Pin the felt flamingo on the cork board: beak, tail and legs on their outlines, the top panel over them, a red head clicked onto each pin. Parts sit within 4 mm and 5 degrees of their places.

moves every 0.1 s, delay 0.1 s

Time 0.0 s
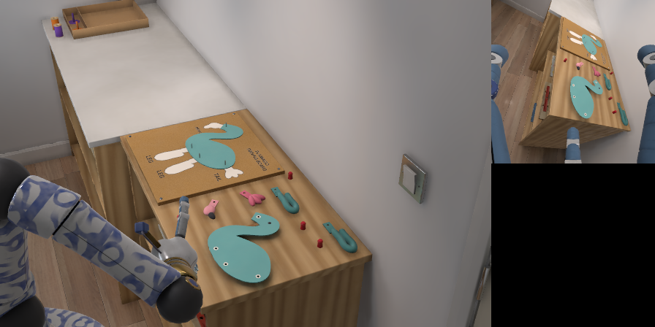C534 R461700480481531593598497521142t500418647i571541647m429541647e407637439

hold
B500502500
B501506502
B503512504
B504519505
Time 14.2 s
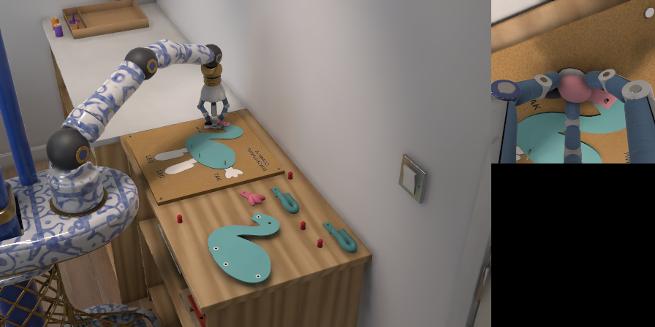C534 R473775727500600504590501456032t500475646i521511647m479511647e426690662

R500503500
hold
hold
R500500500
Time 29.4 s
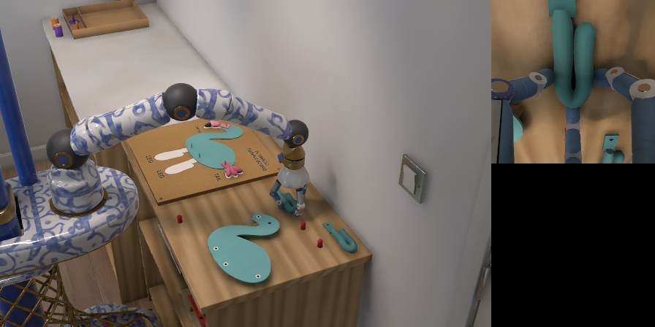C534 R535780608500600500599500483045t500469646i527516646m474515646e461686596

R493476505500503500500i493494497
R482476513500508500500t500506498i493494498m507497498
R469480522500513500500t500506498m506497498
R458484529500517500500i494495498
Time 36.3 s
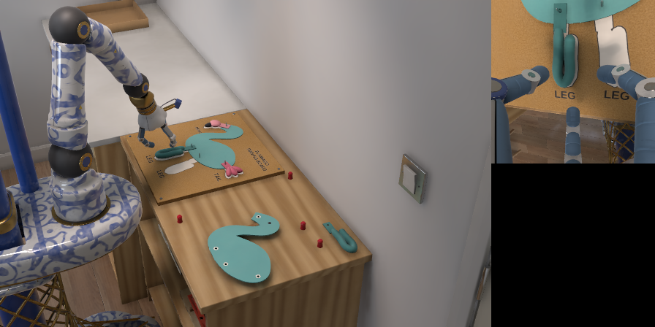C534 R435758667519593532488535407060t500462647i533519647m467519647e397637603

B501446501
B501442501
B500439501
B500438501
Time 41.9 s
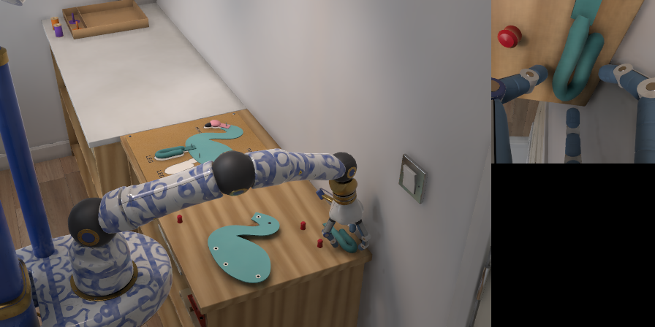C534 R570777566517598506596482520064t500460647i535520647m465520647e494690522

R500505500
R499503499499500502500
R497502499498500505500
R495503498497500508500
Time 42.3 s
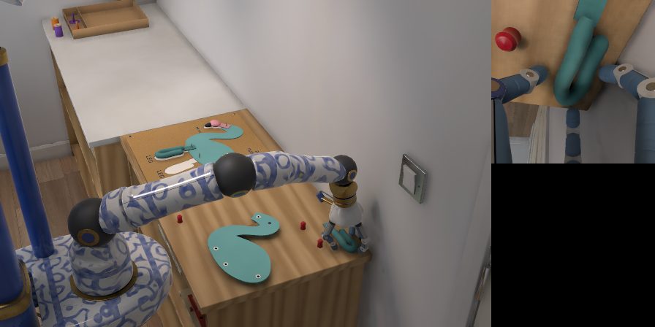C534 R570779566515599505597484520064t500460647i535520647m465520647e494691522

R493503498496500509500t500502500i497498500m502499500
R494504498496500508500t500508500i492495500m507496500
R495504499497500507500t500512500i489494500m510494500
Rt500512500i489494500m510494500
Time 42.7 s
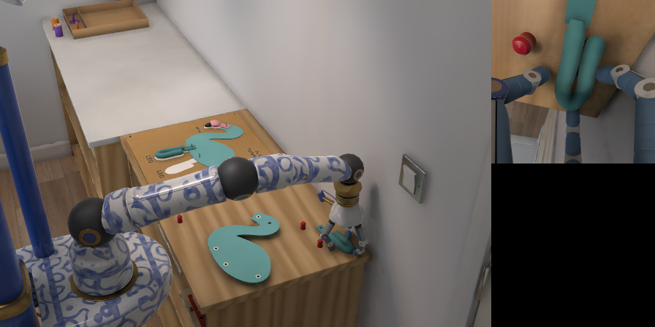C534 R567780565503600500598497521055t500465647i530518647m469518647e496697526

R500502499t500512500i489494500m510494500
Rt500502498i496497498m504498498
R500503499t500505497i491494496m508495496
Rt500508496i487492494m512492494
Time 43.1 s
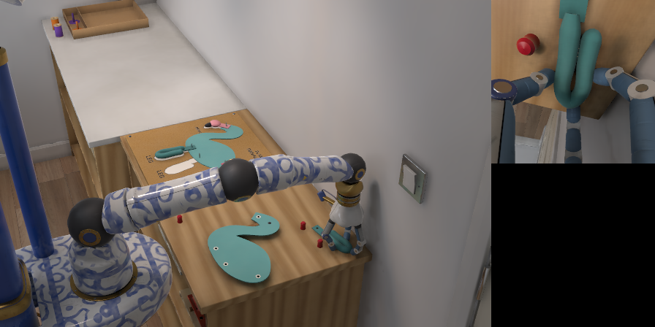C534 R567780565501600500598499520047t500469647i528516648m473516647e496699528

hold
Rt500509497i489493496m509493496
Ri490493496
Rm509493497
hold
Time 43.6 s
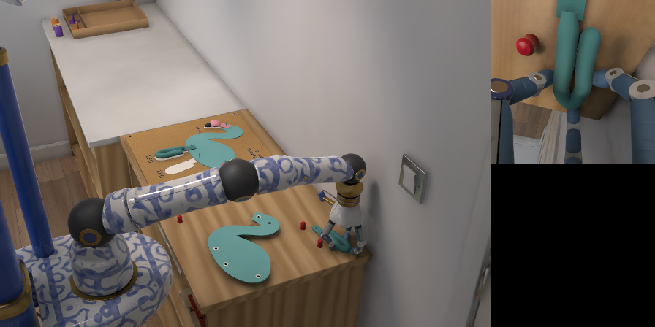C534 R567780565501600500598499520045t500469646i526516646m474516646e496699528

R500500499
R500491499t500507498i493493498m507494498
R498480499i494494498m506495498
R486467496t500506498
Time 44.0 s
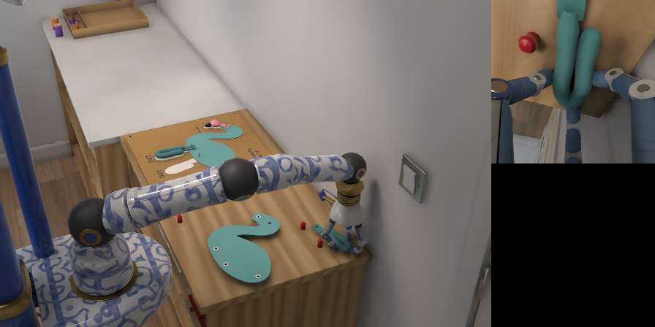C534 R567778565501600499598499520045t500469646i526516646m474515646e496698528

R474460492i495494498m505495498e485455476
R470465490e483457475
R475477492m504496498
R486490496i495495498
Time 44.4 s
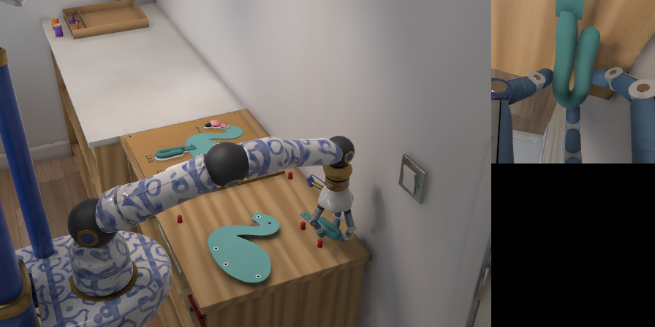C534 R557764562502600499598498521046t500468646i526515646m474515646e491683520

R495497498
Rt500506498i496495498
hold
Rm503496499
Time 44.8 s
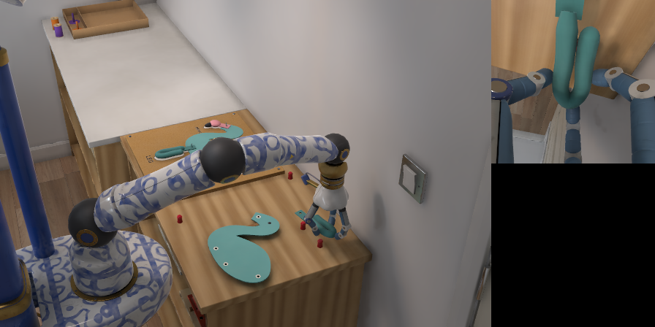C534 R555763561501600499598499520046t500468646i526515646m474515646e489679518

B499503500
B498509500
B497516500
B496522500
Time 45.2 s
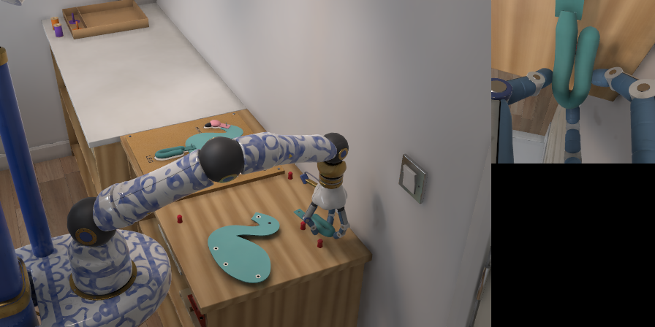C534 R553763563501600499598499520046t500467646i526515646m473515646e488679519

B495528500
B494533499
B493539499
B492543499
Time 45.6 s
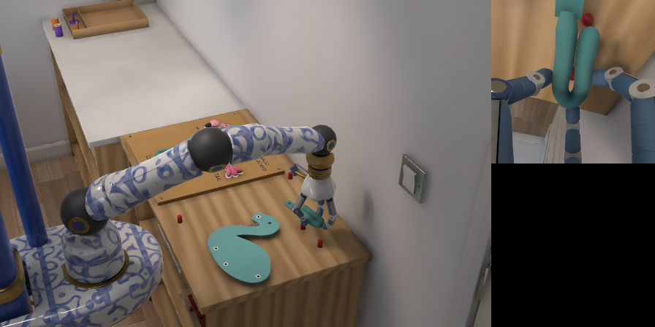C534 R547763573501600499598499520046t500467646i526515646m473515646e482679529

B491547500
B490550500
B490553499
B490554499
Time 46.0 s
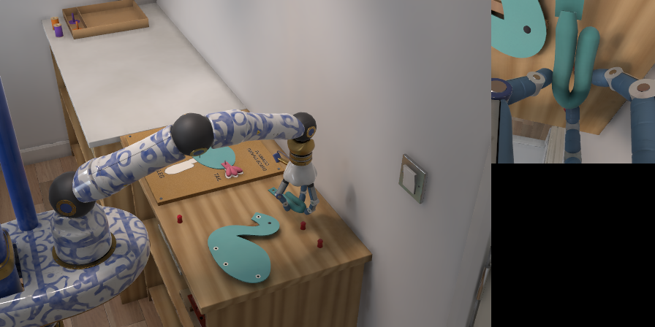C534 R536763590501600499598499520046t500467646i526515646m473515646e471679545

B490555499
B489554500
Ri497495499m502496499 B489554500
B490552500
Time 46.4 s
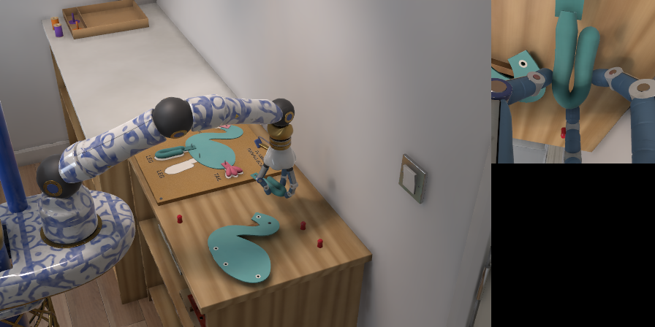C534 R523763609501600499598499520046t500467646i526515646m473515646e459679564

B491550499
B491546499
B492543499
B493538500
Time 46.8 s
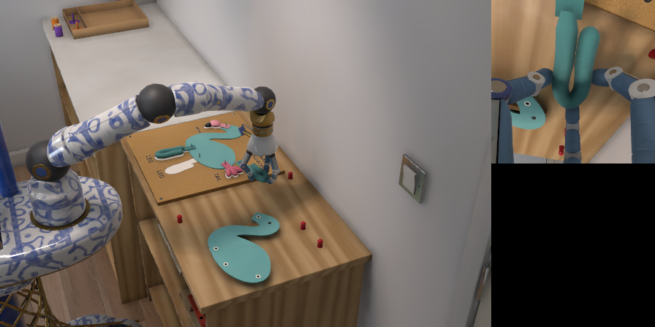C534 R512763626501600499598499520046t500467646i526515646m473515646e447679582

B494533500
B495526500
B496520499
B497514500
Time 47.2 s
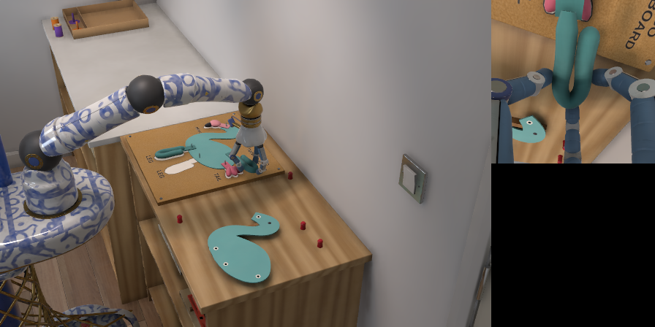C534 R505763637501600499598499520046t500467646i526515646m473515646e439679594

B498508500
hold
hold
hold
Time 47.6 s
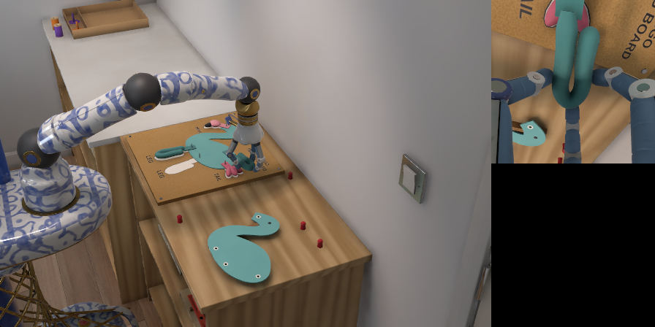C534 R503763639501600499598499520046t500467646i526515646m473515646e437679597

hold
R496499501500505500500
R492497503500510500500
R483495506500519500500
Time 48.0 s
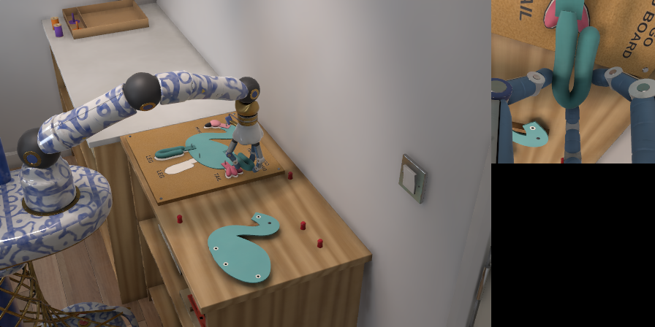C534 R502763639501600499599499515046t500467646i526515646m473515646e437678597

R475493508500527500500
R465493511500531500500
R456493513500533500500
R448494516500534500500
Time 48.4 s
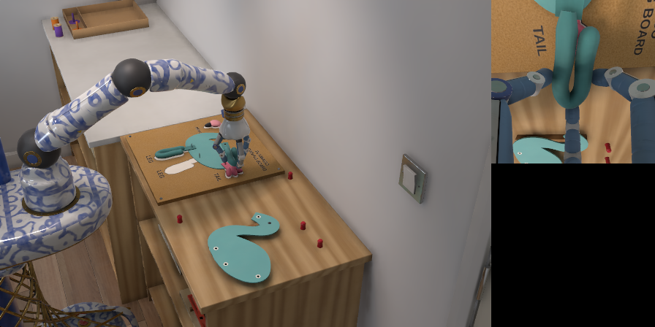C534 R491761643502600499597498477046t500467646i526515646m473514646e431669598

R443496517500534500500e469468508
R440500518500534501500
R440504518501534501500
R442509518501534501500
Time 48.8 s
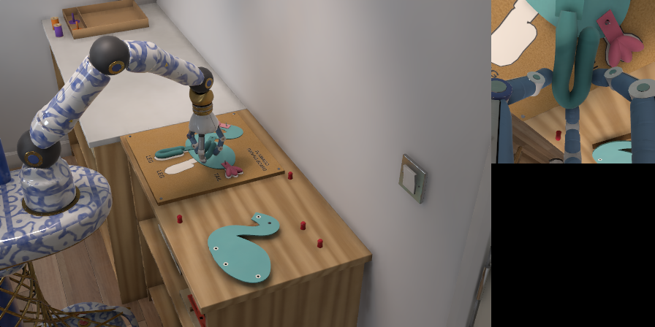C534 R467760650501600499575498434046t500467646i526515646m473514646e418656602

R446513517500534501500
R456517514500533501500
R468518511500530500500
R480516507500523500500
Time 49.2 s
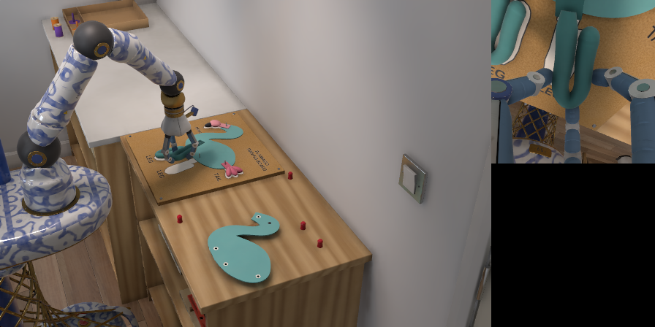C534 R446766656501600499537499407046t500467646i526515646m473514646e408649610

R489512504500515500500
R496506501500508501500
R499502500
hold
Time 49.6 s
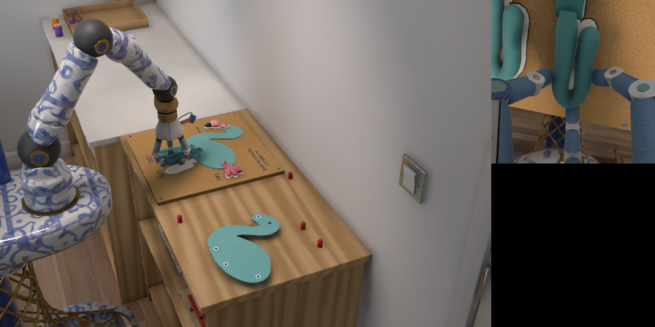C534 R442770658500600499518499402046t500467646i526515646m473514646e407649614

hold
R501501500501500501500
R502503499
R502506499501500501500
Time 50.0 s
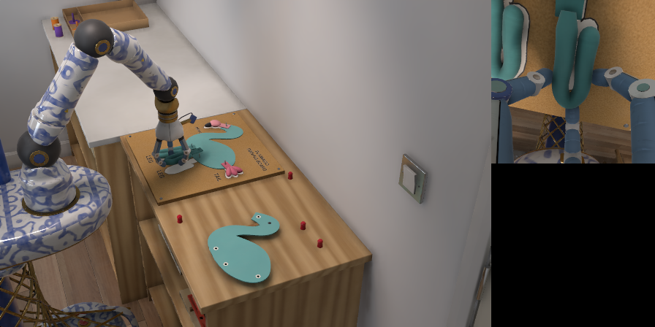C534 R442771658499600500518500402046t500467646i526515646m473514646e407649614

R501507500e508504498
R500508500
R500509499
R500509500
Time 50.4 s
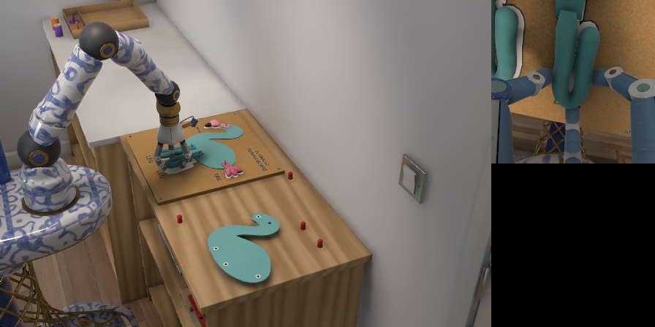C534 R442774657499600500518500402046t500467646i526515646m473514646e410651613

R500507500
R500505500
R500503500
R500502500
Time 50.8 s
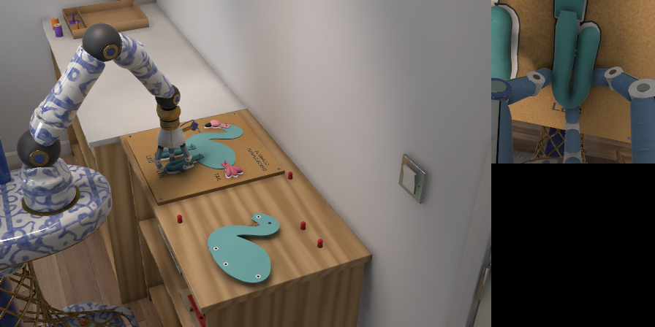C534 R442777658499600500518500402046t500467646i526515646m473514646e412652615

hold
hold
Rt500505499i497496499m502497500
Rt500502500i499499500m501499500
Rt500499500i501500500m499500500
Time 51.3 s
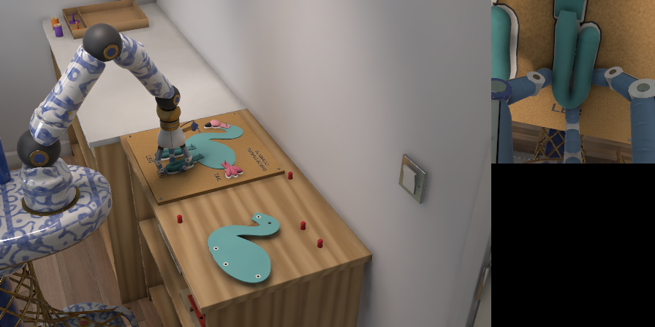C534 R442777658499600500518500402046t500467646i526515646m473515646e412653615

Rt500499500i501501500m499501500
Rt500498500i502501500m498501500
Rt500498500i503502500m498501500
Rt500495500i507504501m494503500
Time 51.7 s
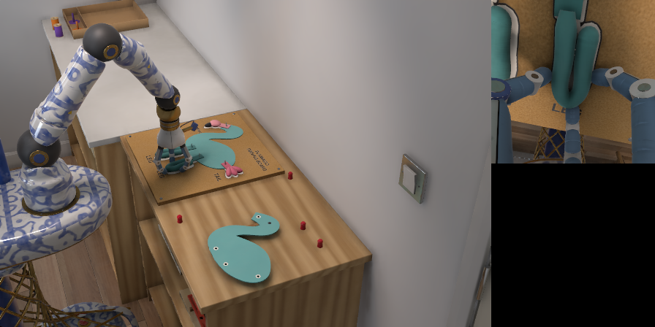C534 R442777658499600500518500402049t500465647i527515646m472515646e412653615

Ri509505501m495504500
Ri509505500
Ri508505500m498502500
R500499500
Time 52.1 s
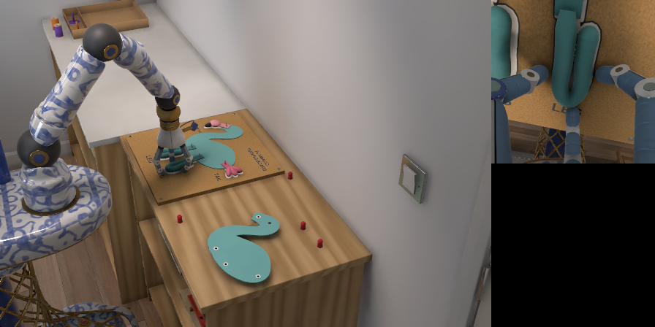C534 R442777658499600500518500402061t500460647i533519646m467519646e412653615

R500494500
R500488499i499500500
R503479493501499498500i497499500
R506473485503498495500i496498500
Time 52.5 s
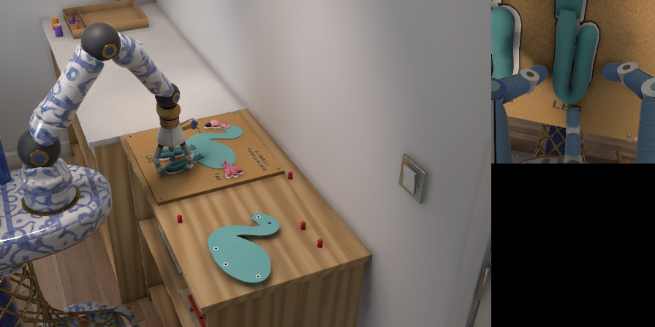C534 R442775657499600500518500402066t500460647i538522646m466519646e410651614

R512474469506495488500
R518480455508492482500
R522486446506490477500
R522491444503490476500
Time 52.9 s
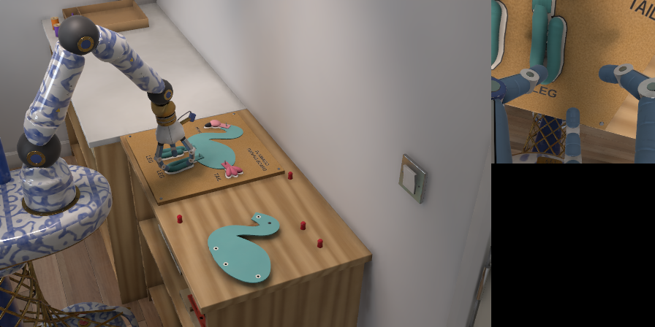C534 R448765646514599509525505403063t500460647i535520646m466519646e398643605

R522494445498490480500
R523495445493490485500
R524497446490491488500
R524498446488492490500
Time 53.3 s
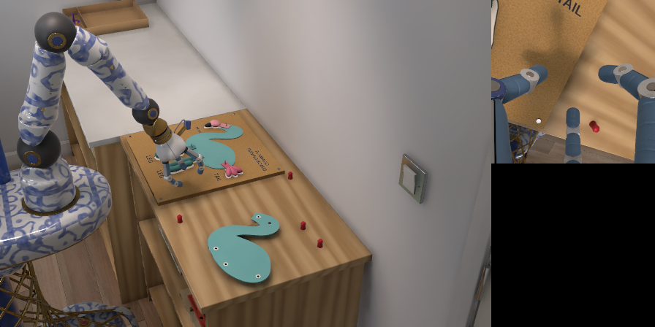C534 R458762624540591512540495408063t500460647i534520646m466519646e389639599

R522499450488493491500
R521500453488493491500
R522500453487493492500
R525500449486493496500
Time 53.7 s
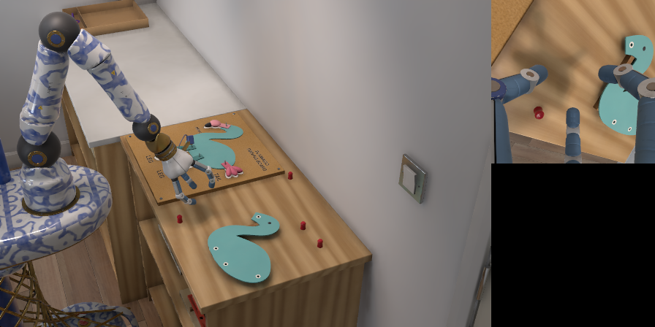C534 R467762603551586505548476415063t500460647i534520646m466519646e391640602

R522502454488494500500
R515503468492496503500
R510502481495498505500
R508502485497498506500
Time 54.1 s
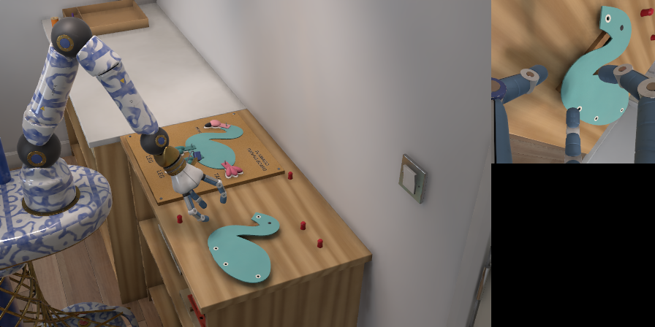C534 R475763586552585496555463425063t500460647i534520646m466519646e398643599

R509501484497498505500e501506451
R509499484498498504500e500508457
R508500485498498505500
R509503481498497508500
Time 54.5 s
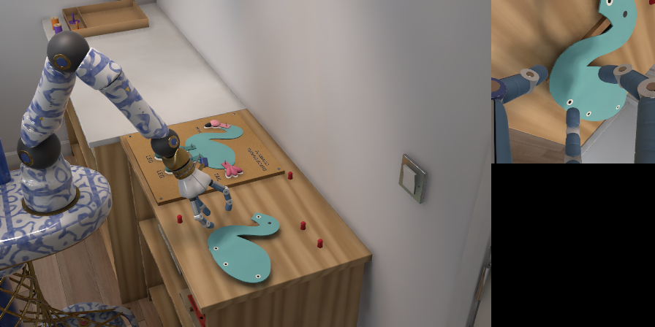C534 R479764579546588493559464428063t500460647i534520646m466519646e399645581

R516507468497494515500
R522510459499491522500
R521512461502489525500
R515512470504489523500
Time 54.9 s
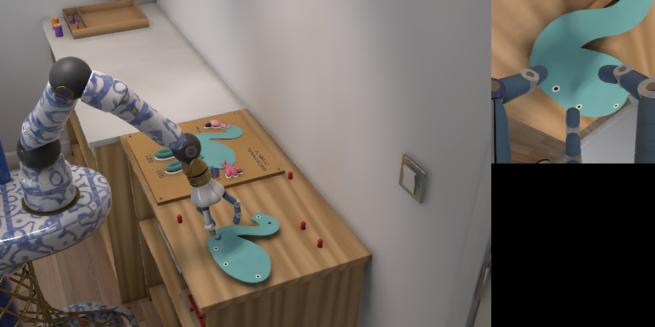C534 R485766567528596492571474435063t500460647i534520646m466519646e405655562

R509510481503492518500
R505508489502495511500
R502504496501498505500e508514494
hold
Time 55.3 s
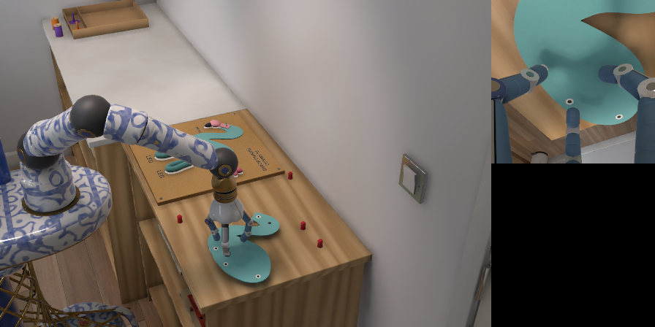C534 R489770558502600499582498443063t500460647i534520646m466519646e415671552

hold
R500500500
Rt500499500i501501500m499501500
Rt500485502i513507502m487508502
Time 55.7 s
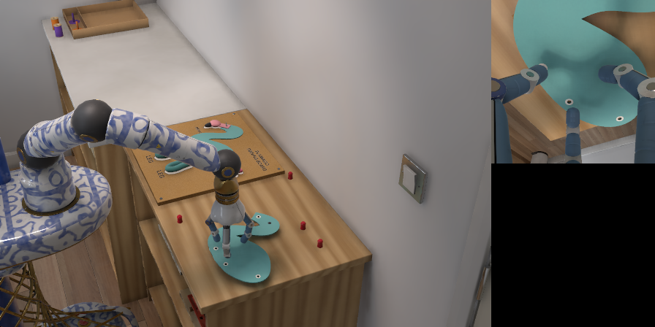C534 R489771558501600499582499443063t500460647i534520646m466519646e416673551

Rt500460498i535520499m465520499
Rt500445488i551529488m449530488
Rt500449480i548528480m452528480
Rt500468482m469518481
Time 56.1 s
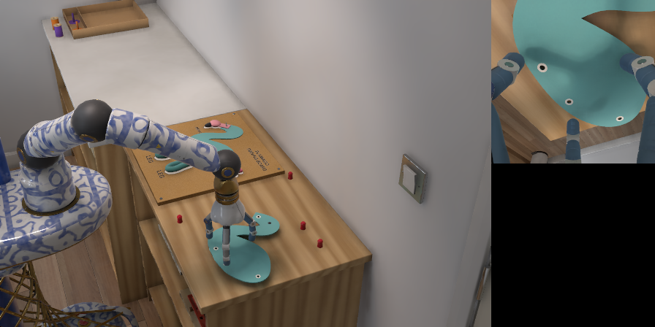C534 R489771558501600499582499443134t500424646i565537647m436537647e416673551

hold
Ri505503495
Rt500493493i502501498
hold
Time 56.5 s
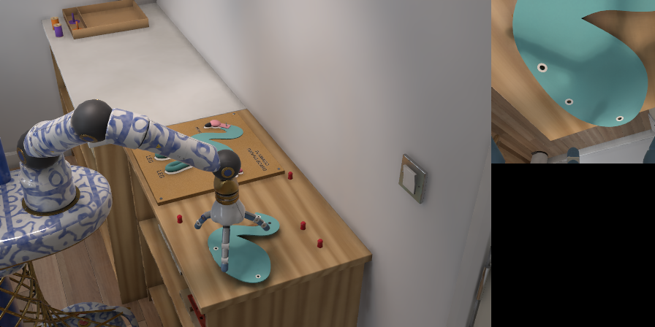C534 R489771558501600499582499443142t500393630i594554630m407554630e416673551

R500501500t500503503i496498503m504498503
R501506500499499500500t500509508i491495507m509495507
R501510499t500512510i489493509m511493509
R501512499t500512509i490494508m510494508
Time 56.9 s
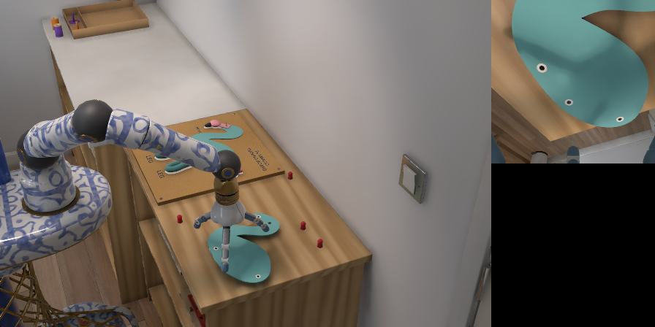C534 R489772558501600499583498444142t500395631i591553632m410552633e416673551

R500512499t500506505i493496505
R500511500t500505503
R500509500i493496504m506496504
R500506500t500501500i499499501m502499501
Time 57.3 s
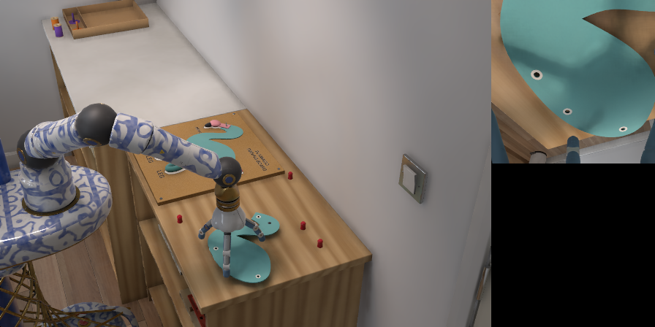C534 R490777557501600499583498444142t500406639i581547640m419547640e418675551

R500503500t500505504i495497504m506496504
Rt500510507i492495505m509495505
Rt500511506i489494505m510494504
Rt500511504i489494503m510495503
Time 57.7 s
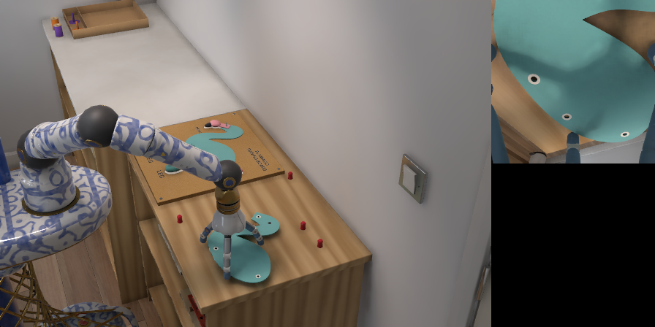C534 R490779557501600499583498444142t500411643i576544644m425543644e418676551

Rt500505501i499500501m500501500
Rt500502500i492496504m507498503
Rt500506502i483491507m515493506
R500500500t500509503i478487507m520489507
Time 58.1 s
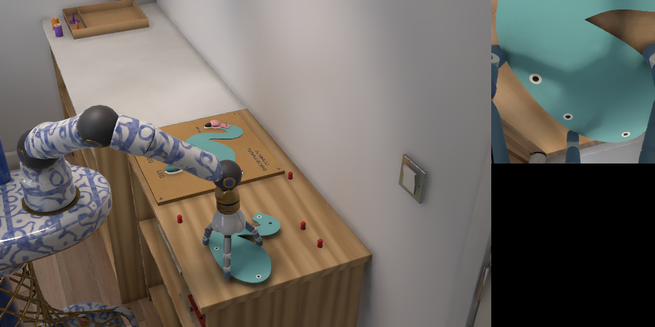C534 R490778557501600499583498444142t500418646i574543645m427542645e418676551

Ri479489506m519491506
Rm518494505
Ri479490506m518496504
R500499500t500507502i482492506m516498504
R500496500t500505501i483493505m515499503
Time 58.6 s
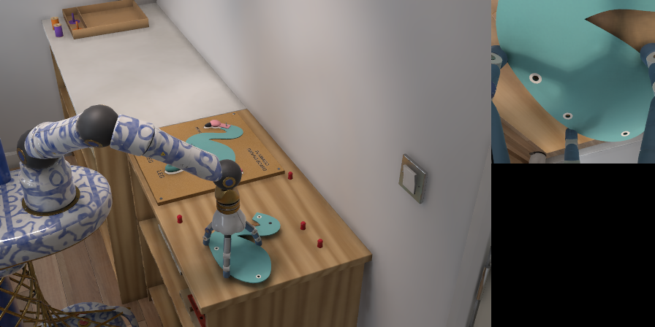C534 R490778557501600498583498444142t500420647i573541645m430538647e418676551

R500490501i484494505m514500503
R499481503t500504501i484494505m513500503
R498476509i485494505m512500503
R496477523t500503501
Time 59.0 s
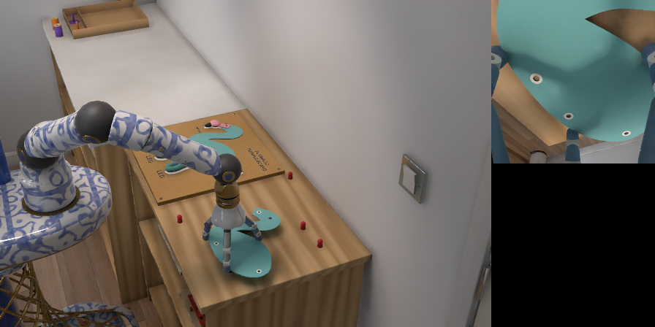C534 R489773558501600498583498444142t500420646i574541645m430539646e417674552

R494481538500499500500i485494505e496483514
R491486550e498483518
R490489556t501503501i485495505m511500503e500484522
R489491558t501502501e502486524
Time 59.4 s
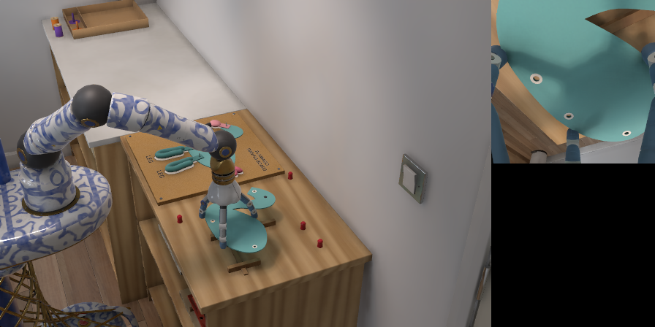C534 R486766575502600498583497445142t500419646i574541645m430540646e415666558

R489493559t501502501e503488524
R489495558500499500500t501502501e505491525
R490496558t501502501e507493525
R490497559t501502501e508495526
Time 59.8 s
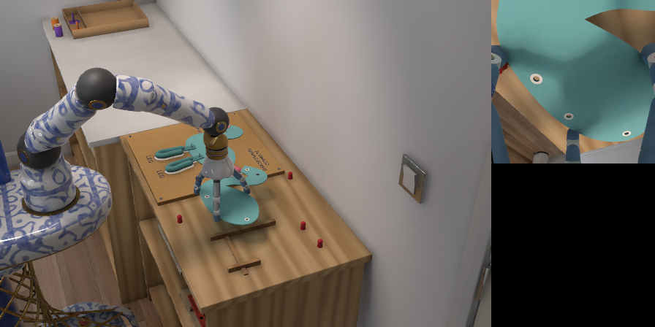C534 R482763599502600498584497445142t500419646i574542645m430540646e416661568

R489498559t501502500i484494505e509497527
R489500559t501502500e509500527
R489500559501499500500t501502500m511500503
R489501559t501502501i485495505
